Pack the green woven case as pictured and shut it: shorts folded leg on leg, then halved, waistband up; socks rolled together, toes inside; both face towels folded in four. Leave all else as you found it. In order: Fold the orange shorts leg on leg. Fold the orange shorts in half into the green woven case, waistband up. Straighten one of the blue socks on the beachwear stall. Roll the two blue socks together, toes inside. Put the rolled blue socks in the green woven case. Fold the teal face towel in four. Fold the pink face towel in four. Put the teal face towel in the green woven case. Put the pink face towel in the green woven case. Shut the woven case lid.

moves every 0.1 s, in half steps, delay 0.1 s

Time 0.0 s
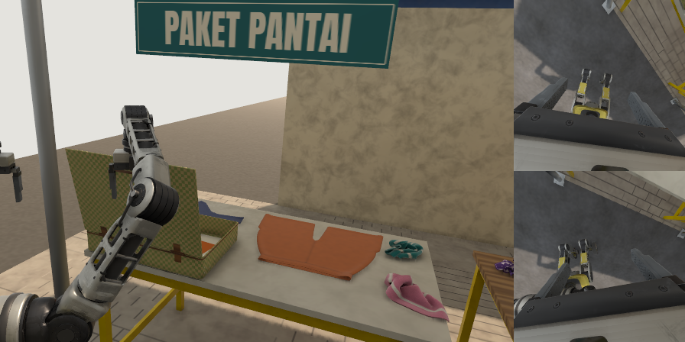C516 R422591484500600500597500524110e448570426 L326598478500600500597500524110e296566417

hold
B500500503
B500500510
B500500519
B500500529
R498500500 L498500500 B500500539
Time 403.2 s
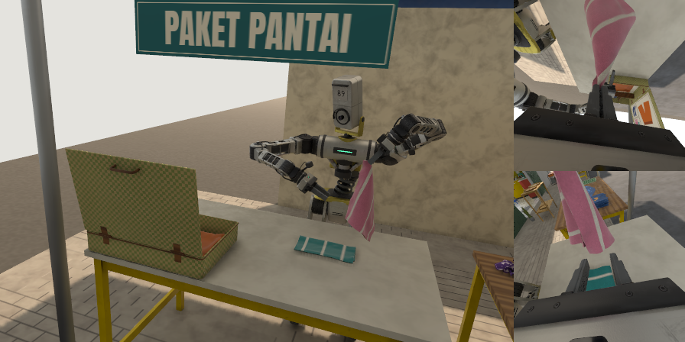C516 R584632616581545463458500409039e508605701 L621588608450582528451500413003e698556643

hold
hold
hold
hold
hold
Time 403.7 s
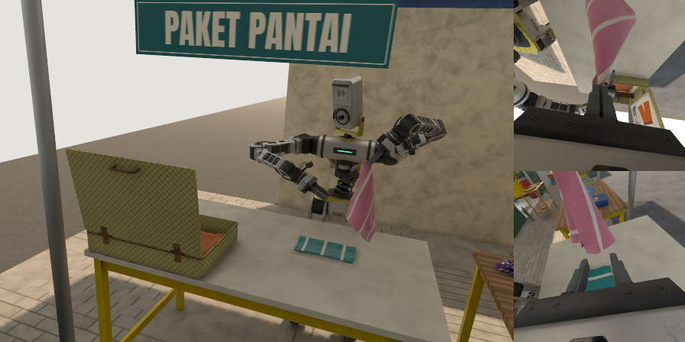C516 R584632616581545463458500409039e508605701 L621588608450582528451500413003e698556642

hold
L500498502500496500500
L500498504500492500500
L500498506500486502500
L500498508500480502500e528502509
L500496508500478500500e528502511
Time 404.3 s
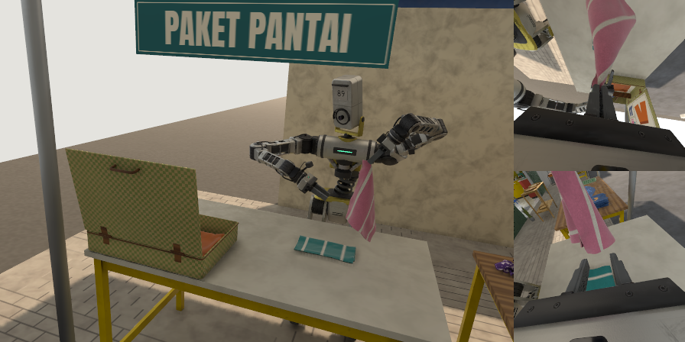C516 R584632616581545463458500409039e508605701 L620588608448581525457500410003e701555644

L500496508500478500500e523496515
L500496506500478502500
L500496506500476502500
L500496508500476502500
L500496508502476500500e522504509
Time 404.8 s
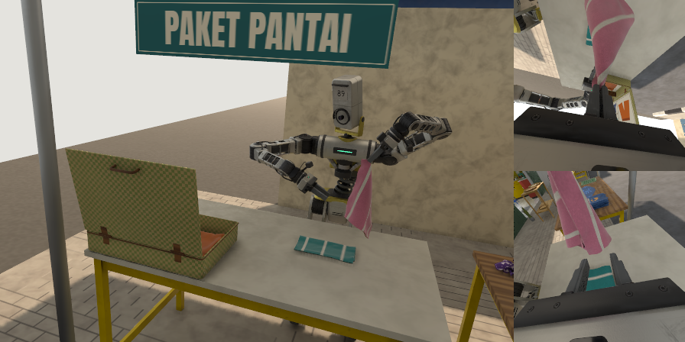C516 R584632616581545463458501409039e508605701 L620587610443581514476499403003e707554648

L498496508502478500500
L498496506500478502500
L500496506500478502500e515498515
L500496506500478500500e516504511
L500496506500476500500
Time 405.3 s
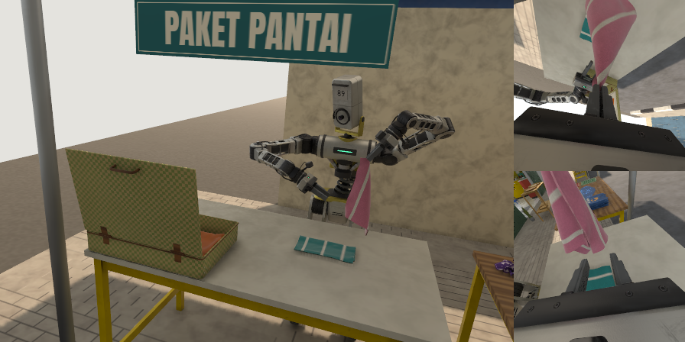C516 R584632616581545463458500409039e508605701 L620586612440580502497500400003e712554651

L500496508500476502500e516500511
L500496508500478502500e516504507
L500496506500478502500e512506503
L500498506500478502500
L500498508498478502500e508498508
